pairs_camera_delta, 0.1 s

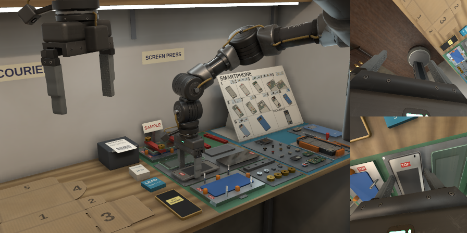R 48 179 1181, 3 96 29, -56 -22 80, 78. L -147 -32 575, 3 96 29, 44 -27 85, 110. Base. Camera 1391, -3 -96 -29

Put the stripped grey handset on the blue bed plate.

R: position x=+0 y=+0 z=+0 grip=-9 | L: position x=+0 y=+0 z=+0 | base forward=+0 left=+0 turn_left=+0.0
